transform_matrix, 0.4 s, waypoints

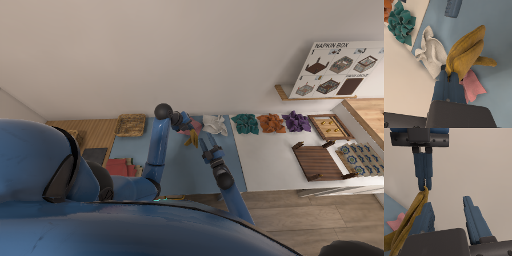R 456 47 1074, 80 59 12, 36 -62 69, 45. L 506 140 1064, 36 -40 -84, -53 65 -54, 3. Base. Camera 99 19 1690, 54 15 -83, 27 -96 0
right matrix: -0.484 0.363 0.797 0.456 0.510 -0.623 0.593 0.047 0.711 0.693 0.116 1.074; gripper: 0.045
left matrix: -0.765 -0.531 0.363 0.506 -0.643 0.651 -0.403 0.140 -0.022 -0.543 -0.840 1.064; gripper: 0.003
base: 0.000 0.000 0.000

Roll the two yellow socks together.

right matrix: -0.401 0.458 0.793 0.450 0.391 -0.697 0.601 0.054 0.828 0.551 0.100 1.070
left matrix: -0.817 -0.483 0.315 0.511 -0.577 0.687 -0.441 0.108 -0.003 -0.542 -0.840 1.062; gripper: 0.002
